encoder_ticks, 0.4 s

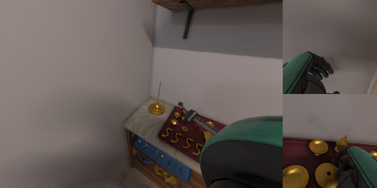R joints -19 47 11 94 5 -64 105, 375 -599 13, 34 -5 -94, 1 -100 6, 40, tips 16 9 116, 15 85 117, 7 44 74, -10 40 66, -21 38 59. L joints -41 12 0 132 3 -54 6, 267 231 -13, -3 4 -100, -100 5 3, 39, tips 15 -20 124, 21 -74 125, 4 -74 126, -12 -75 122, -28 -76 109. Torso joints 377. Base. Head -28 33. Camera 87 -40 604, 73 -39 -56, -46 -89 1
1832,2583,2171,3115,2107,1324,3248,40,16,9,116,15,85,117,7,44,74,-10,40,66,-21,38,59,1580,2181,2051,3549,2081,1429,2118,39,15,-20,124,21,-74,125,4,-74,126,-12,-75,122,-28,-76,109,377,0,0,2048,1735,2425

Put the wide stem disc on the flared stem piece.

1838,2579,2164,3108,2101,1329,3250,34,16,15,107,15,85,117,7,44,75,-10,40,66,-21,39,59,1580,2182,2051,3549,2082,1428,2118,39,15,-19,124,21,-74,125,4,-74,125,-12,-75,122,-27,-77,109,377,0,0,2048,1735,2424
